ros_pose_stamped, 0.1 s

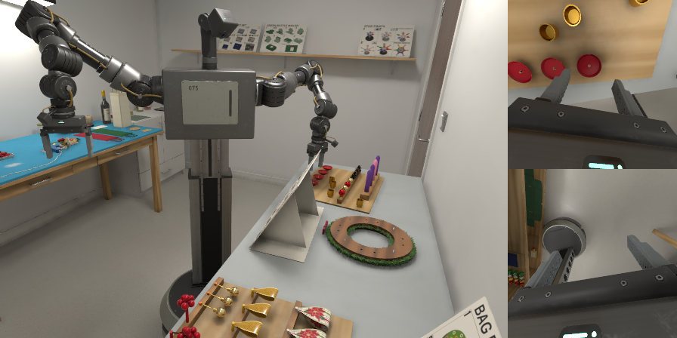R 343 -453 314, 0 0 -100, 0 -100 0, 110. L -29 517 111, 0 0 -100, 56 -83 0, 70. Base. Camera 1397 -44 645, -92 16 -35, 16 99 3
right_pose: {position: {x: 0.3434, y: -0.4531, z: 0.3139}, orientation: {x: -1.000, y: 0.000, z: 0.000, w: 0.001}}
right_gripper: {position: 0.1100}
left_pose: {position: {x: -0.0293, y: 0.5171, z: 0.1108}, orientation: {x: 0.956, y: 0.293, z: 0.001, w: 0.000}}
left_gripper: {position: 0.0700}
base: {forward: 0.0000, left: 0.0000, turn_left: 0.000}

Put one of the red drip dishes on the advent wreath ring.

right_pose: {position: {x: 0.3443, y: -0.4519, z: 0.3142}, orientation: {x: -1.000, y: 0.000, z: 0.000, w: 0.000}}
left_pose: {position: {x: -0.0392, y: 0.5143, z: 0.0947}, orientation: {x: 0.948, y: 0.317, z: 0.001, w: 0.000}}
base: {forward: 0.0002, left: 0.0000, turn_left: 0.000}
